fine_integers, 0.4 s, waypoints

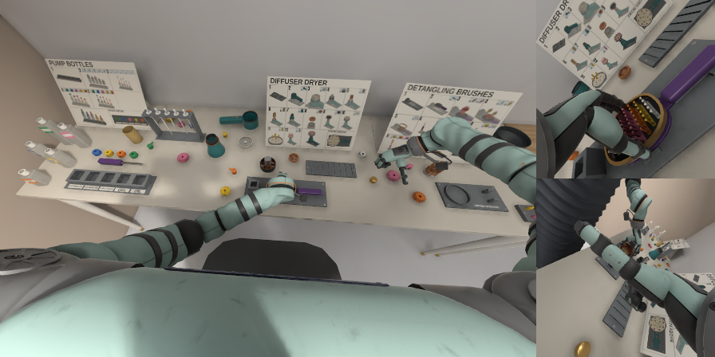R 457 -381 141, 0 0 -100, 3 100 0, 0, tips 104 16 35, 16 28 63, 4 29 62. L 412 -30 34, 0 2 -100, -100 0 0, 74, tips 14 3 105, 18 -83 105, 3 -83 106. Base. Camera 75 2 694, 50 4 -87, 7 -100 0
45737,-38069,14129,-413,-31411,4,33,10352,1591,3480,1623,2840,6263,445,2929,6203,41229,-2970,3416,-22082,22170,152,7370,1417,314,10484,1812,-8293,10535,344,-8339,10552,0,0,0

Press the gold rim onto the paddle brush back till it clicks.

45730,-38039,14203,-413,-31411,1,62,10380,1585,3490,1620,2839,6256,448,2920,6199,41126,-3110,2701,-22099,22150,154,5903,1677,-3983,9984,1657,-5292,10533,345,-6673,10513,5,-8,2
